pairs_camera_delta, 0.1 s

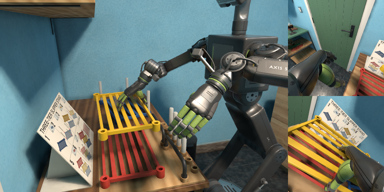R -53 61 1000, 1 94 34, -96 11 -27, 96, tips 16 -19 119, 21 117 118, 3 114 121, -13 116 116, -28 104 102. L 100 75 591, -49 70 51, 44 -31 84, 76, tips 15 -1 125, 21 -92 125, 4 -92 126, -13 -92 122, -27 -94 107. Base. Camera 591, -2 -94 -34

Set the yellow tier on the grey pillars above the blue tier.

R: position x=-12 y=-40 z=+35 rotation rx=+0.0 ry=-1.6 rz=-0.1 thumb thumb_x=-5 thumb_y=+32 thumb_z=+6 index index_x=+0 index_y=-27 index_z=+8 middle middle_x=+0 middle_y=-15 middle_z=+2 ring ring_x=+0 ring_y=-6 ring_z=+2 little little_x=+0 little_y=-1 little_z=+0 | L: position x=+0 y=+0 z=+0 grip=-1 thumb thumb_x=+1 thumb_y=-1 thumb_z=+0 index index_x=+0 index_y=+0 index_z=+0 middle middle_x=+0 middle_y=+0 middle_z=+0 ring ring_x=+0 ring_y=+0 ring_z=+0 little little_x=+0 little_y=+0 little_z=+0 | base forward=+0 left=+0 turn_left=+0.0
